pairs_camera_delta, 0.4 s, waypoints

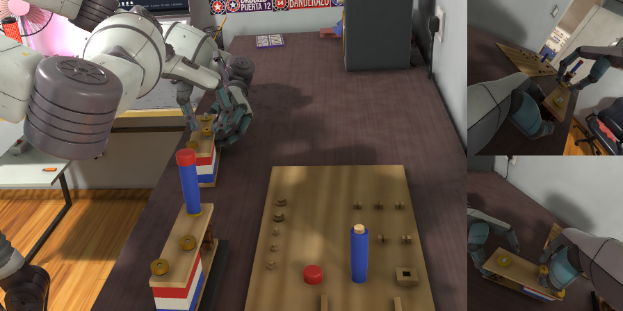R -63 -74 1273, 10 89 45, 99 -2 -17, 27, tips 21 33 154, 34 80 155, 9 80 155. L -56 -54 1400, -64 68 -35, -68 -29 67, 38, tips 22 -28 153, 29 -85 154, 5 -88 154. Base. Camera 634, -10 -88 -46

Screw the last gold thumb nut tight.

R: position x=-1 y=-3 z=-3 rotation rx=-3.1 ry=-30.4 rz=-15.2 grip=+7 thumb thumb_x=+0 thumb_y=-3 thumb_z=+0 index index_x=+0 index_y=+4 index_z=+0 middle middle_x=+0 middle_y=+5 middle_z=+0 | L: position x=+0 y=+1 z=+0 rotation rx=+0.1 ry=+0.0 rz=+0.0 grip=-15 thumb thumb_x=+1 thumb_y=-11 thumb_z=-2 index index_x=+0 index_y=+6 index_z=-1 middle middle_x=+0 middle_y=+4 middle_z=-1 | base forward=+0 left=+0 turn_left=+0.0
